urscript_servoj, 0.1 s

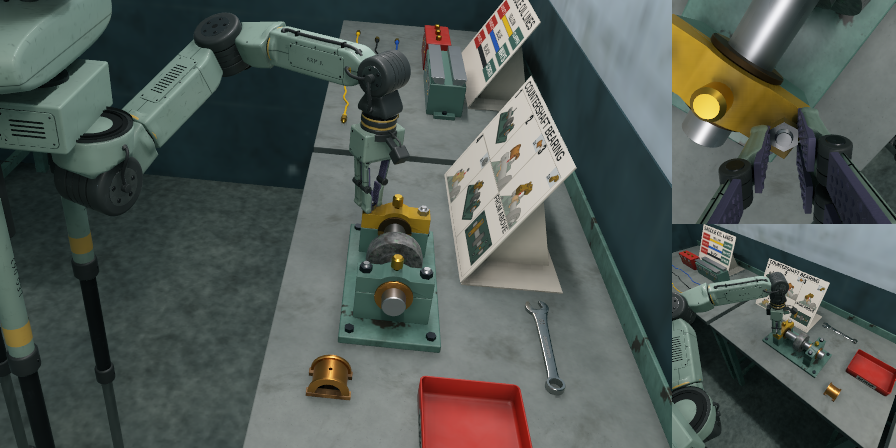R joints -67 115 82 99 -116 -94 -159, 697 108 986, 0 0 -100, -82 -57 0, 18. Torso joints 618. Base. Camera 683 -1016 1651, -3 84 -55, 99 8 6
servoj([-1.1687, 2.0058, 1.4235, 1.7267, -2.0223, -1.6406, -2.7824])
rq_move(216)
set_torso([0.618])
set_base([0.000, 0.000, 0.0000])

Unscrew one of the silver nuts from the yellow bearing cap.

rq_move(186)
